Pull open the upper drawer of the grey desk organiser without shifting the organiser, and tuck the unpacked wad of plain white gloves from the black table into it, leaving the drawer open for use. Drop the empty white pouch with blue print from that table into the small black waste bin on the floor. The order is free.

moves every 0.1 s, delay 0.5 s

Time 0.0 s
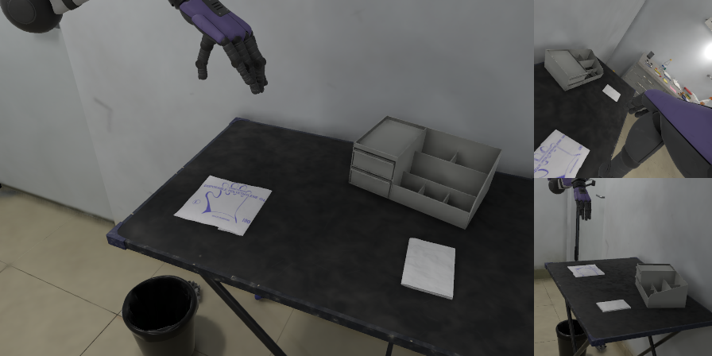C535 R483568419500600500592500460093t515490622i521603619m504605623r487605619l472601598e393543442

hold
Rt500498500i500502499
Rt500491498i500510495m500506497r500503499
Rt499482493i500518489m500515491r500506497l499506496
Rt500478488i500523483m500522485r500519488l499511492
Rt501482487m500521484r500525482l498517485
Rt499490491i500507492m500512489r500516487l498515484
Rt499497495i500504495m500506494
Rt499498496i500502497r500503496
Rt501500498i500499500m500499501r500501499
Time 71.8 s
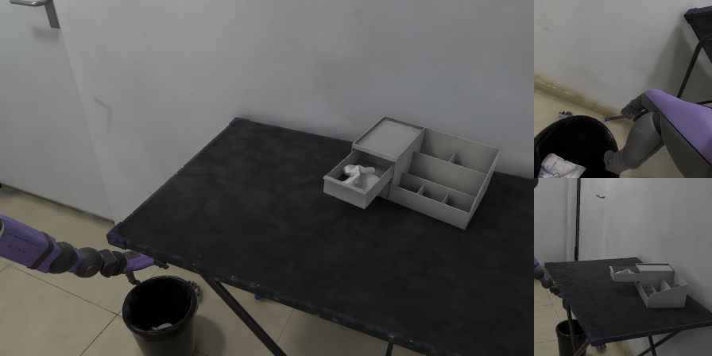C535 R407735463517597517567476570070t515505622i521590623m504590623r488591619l472591604e341627398

hold
hold
hold
hold
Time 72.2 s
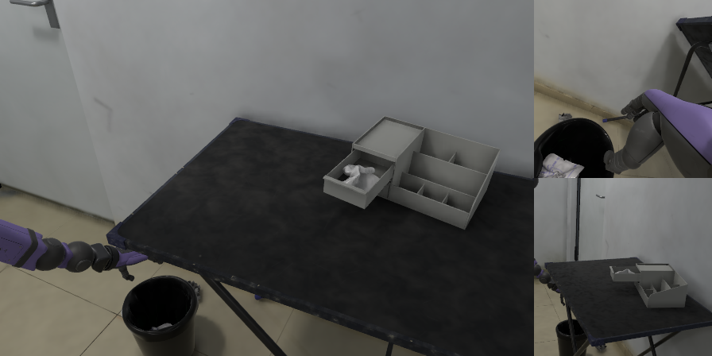C535 R406731461517597517567476570070t515505622i521590623m504590623r488591619l472591604e337626396

hold
hold
hold
hold
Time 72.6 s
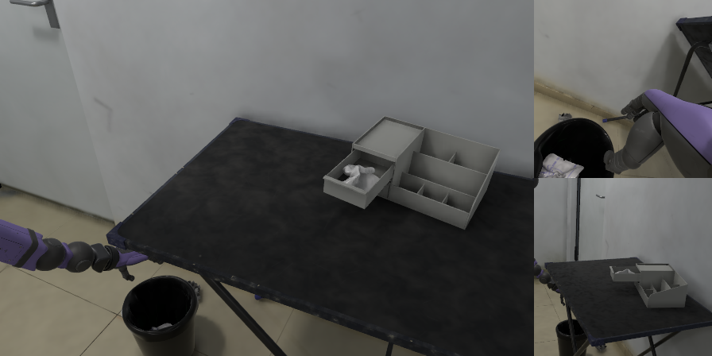C535 R406731462517597517567476570070t515505622i521590623m504590623r488591619l472591604e337626396

hold
hold
hold
hold
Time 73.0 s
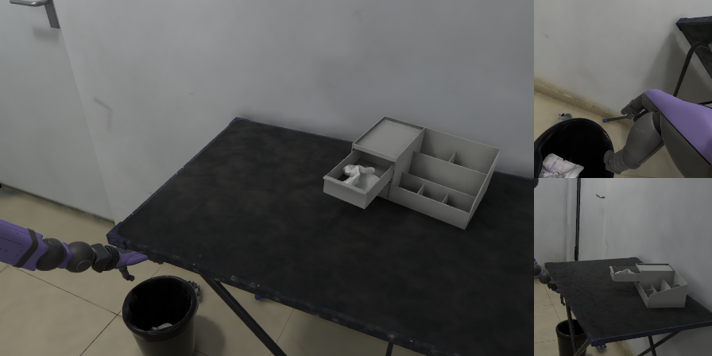C535 R406731462517597517567476570070t515505622i521590623m504590623r488591619l472591604e337626396

done
